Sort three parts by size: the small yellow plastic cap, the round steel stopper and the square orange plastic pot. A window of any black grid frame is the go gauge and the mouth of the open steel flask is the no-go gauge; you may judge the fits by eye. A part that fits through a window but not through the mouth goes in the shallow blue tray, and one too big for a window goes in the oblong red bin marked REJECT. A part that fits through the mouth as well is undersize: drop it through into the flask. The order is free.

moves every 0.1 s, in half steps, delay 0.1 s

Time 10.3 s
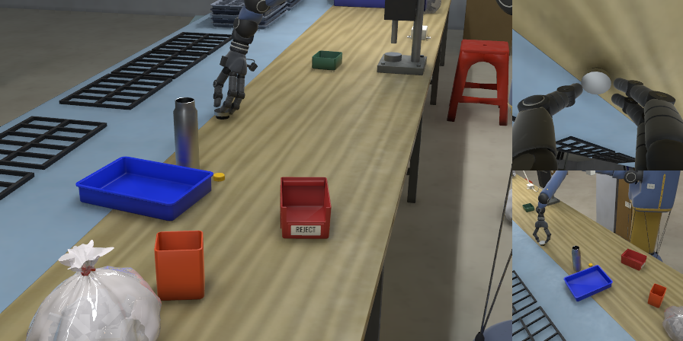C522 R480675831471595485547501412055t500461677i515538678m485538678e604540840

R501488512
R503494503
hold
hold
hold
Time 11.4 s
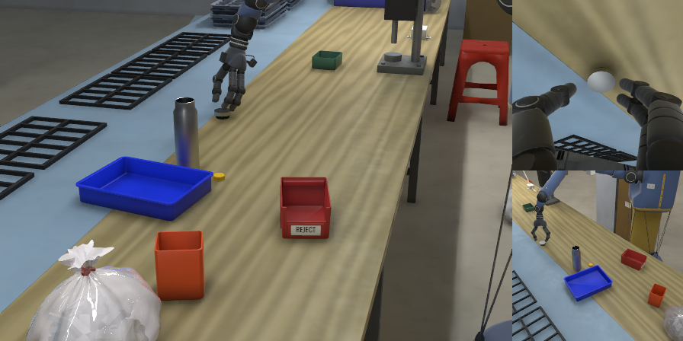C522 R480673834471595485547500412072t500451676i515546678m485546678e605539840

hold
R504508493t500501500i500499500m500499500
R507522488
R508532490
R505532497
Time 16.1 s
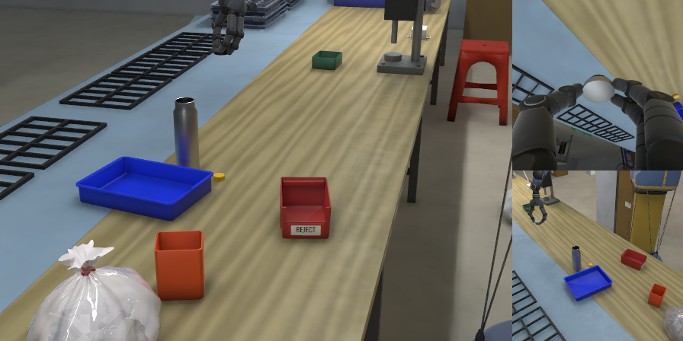C522 R480626832471595485547500412047t500465676i515534677m485535678e603489841

hold
hold
R504492499
hold
hold
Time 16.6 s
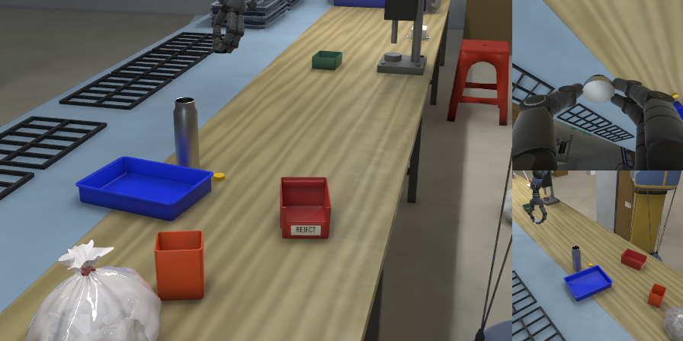C522 R480626832471595485547500412047t500465676i515534677m485535678e603489840

R503486497
R501474494499502504500
R487468478497506513500
R469472456493510522500
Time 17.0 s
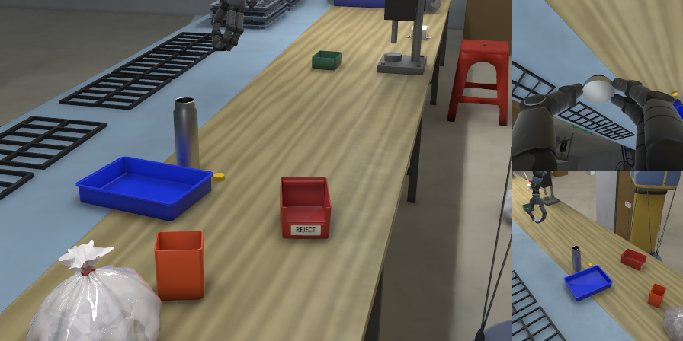C522 R478622830467593485545501411047t500465676i515534677m485535678e605486841

R456480436492514529500
R448486428493518532500
R442490421492520535500
R439490414492520535500
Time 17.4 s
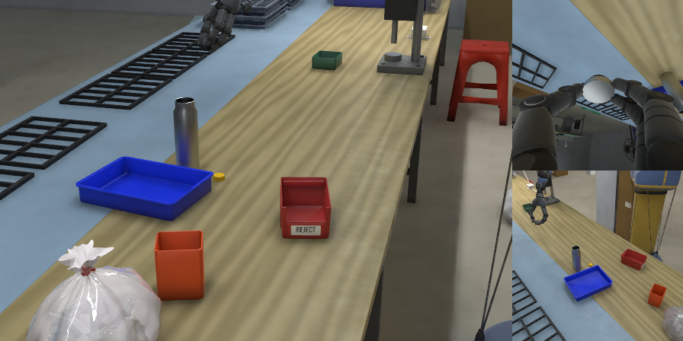C522 R468620818449585485535505407047t500465676i515534677m485535678e607488843

R438490410493522532500
R439490406495522532500
R440492403497522530500
R442492403498522527500
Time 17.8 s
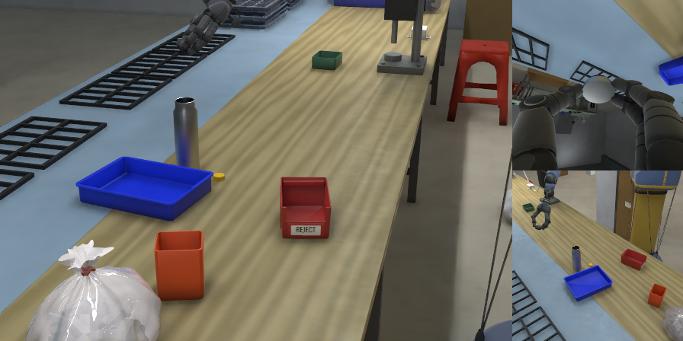C522 R454618800430571491519507402047t500465676i515534677m485535678e607504844

R446492402497520523500
R448494401499520521500
R449496399500520518500
R450498395500520518500
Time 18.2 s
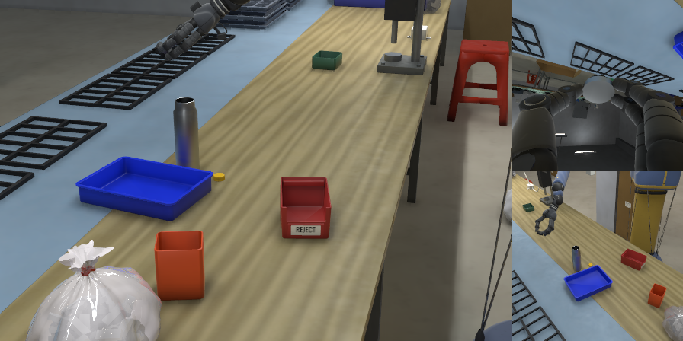C522 R442618780420559501504508400047t500465676i515534677m485535678e603534840

R451496390500520516500
R457498389501520512500
R461500386502520508500
R465502387501518506500
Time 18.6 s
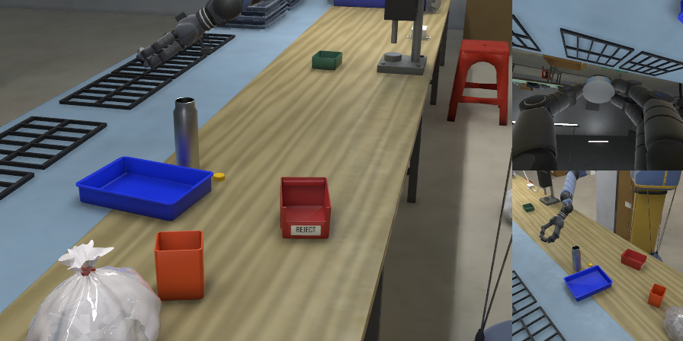C522 R431618759416552513489508401047t500465676i515534677m485535678e594561824

R471506386501518504500
R477508386500518502500
R485512382500518498500
R491516383499516494500
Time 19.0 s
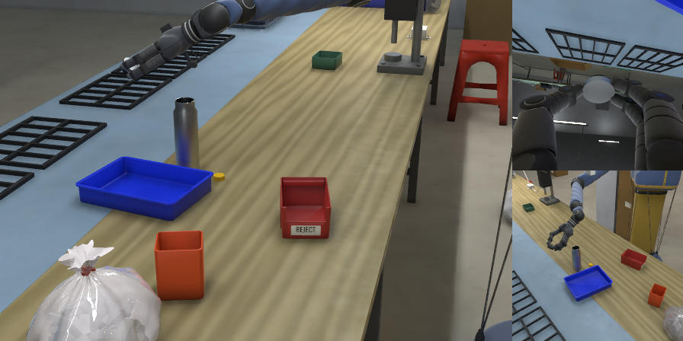C522 R425620735418551524476508403047t500465676i515534677m485535678e582577802

R497522384498514492500
R504526388498514490500
R512532392495516489500
R520536395492514485500
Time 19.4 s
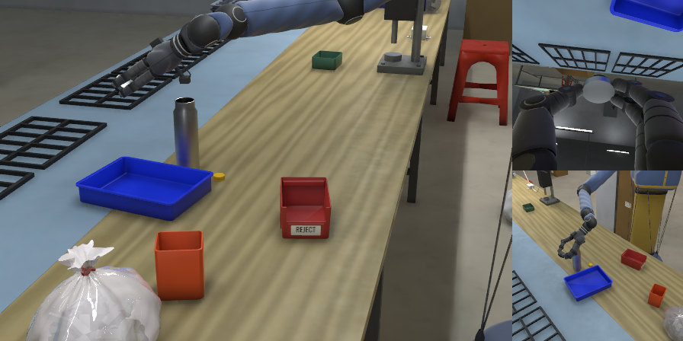C522 R424627712424557532467508406047t500465676i515534677m485535678e573585779

R528542399492514483500
R535548405492514481500
R539552411489514478500
R542556418486512477500
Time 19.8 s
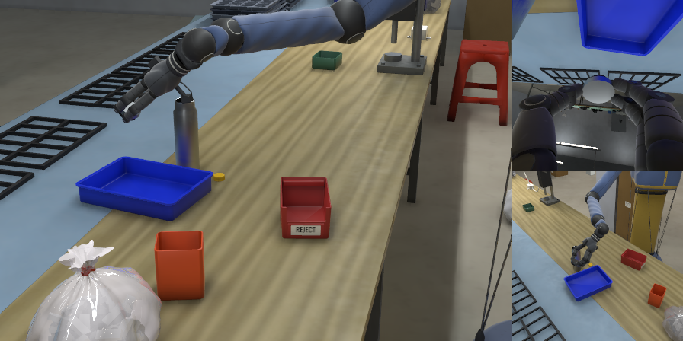C522 R430638691436568535458507410047t500465676i515534677m485535678e570594756

R546562423484512475500
R549566431481512474500
R551566437479512474500
R549564447479512474500
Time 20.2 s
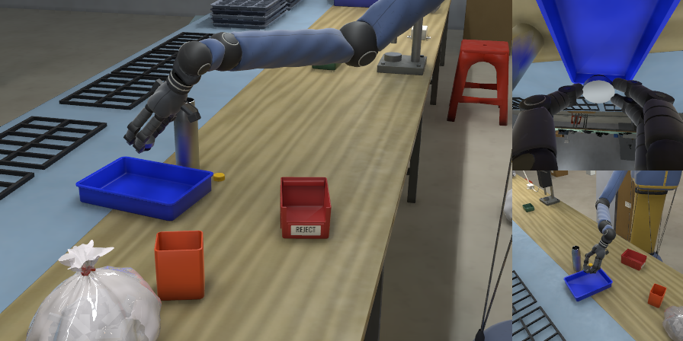C522 R441654674456585528450503413047t500465676i515534677m485535678e576607729

R541552457480510478500
R530538470486506485500
R519522485492504492500
R509506494
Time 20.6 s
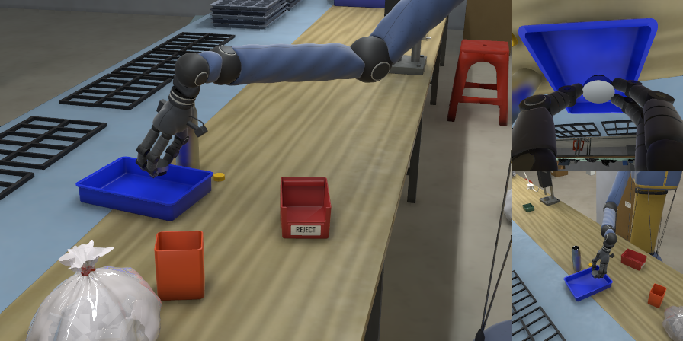C522 R448664667468592521446500416047t500465676i515534677m485535678e581611718

hold
hold
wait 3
R502496501
hold
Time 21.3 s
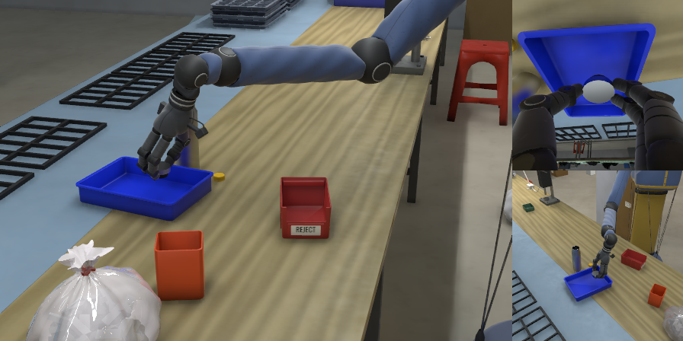C522 R448664667468593521446500416047t500465676i515534677m485535678e581611717

R502496501
hold
hold
R500508500
R498522500m500489498
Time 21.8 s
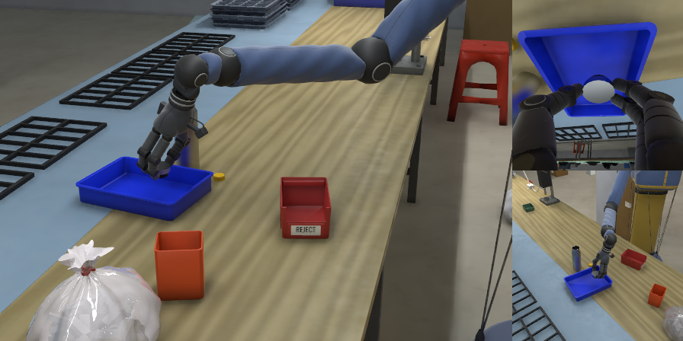C522 R448665667468593521446500416047t500465676i515534677m485535678e581611717

R499540502
R500550500
R502550500500500500500
R502540500
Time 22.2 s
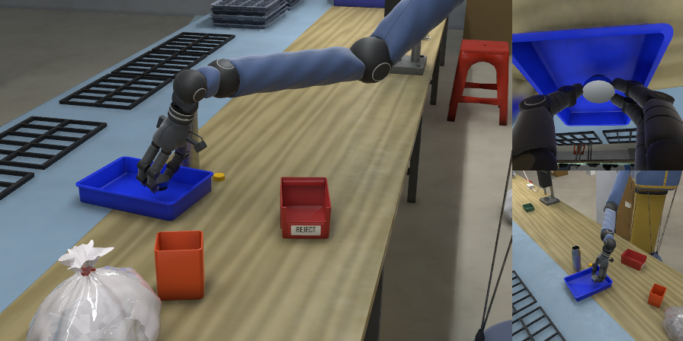C522 R447676668469593521445500416047t500465676i515534677m485535678e581611717

R504528499
R504520499
R502508500
R502500500
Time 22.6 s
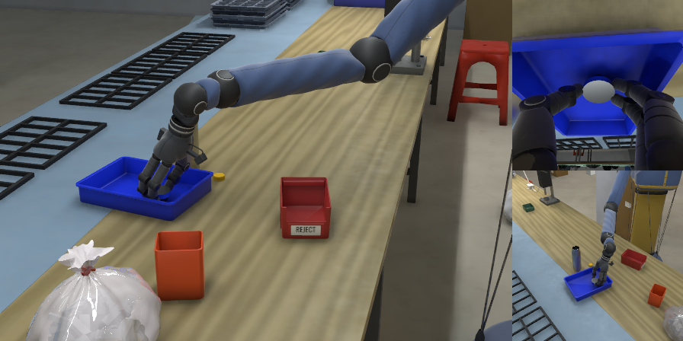C522 R447681668469593521445500416047t500465676i515534677m485535678e581611717

hold
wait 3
R503496497
hold
hold
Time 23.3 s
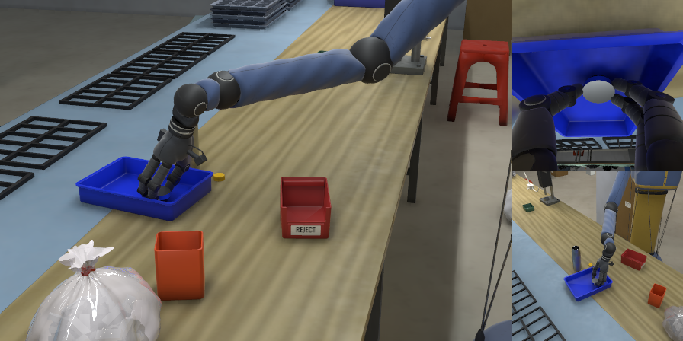C522 R447681667469593521445500416048t500464676i515535678m485535678e581611717

hold
Rt500507498i500495499m500494499
R502494500t500501500i500499500m500499500
Rt500498500i500501500m500501500
Rt500498500i500503500m500503500
Rt500497500i500504500m500504500
Rt500494500i500506500m500506500
hold
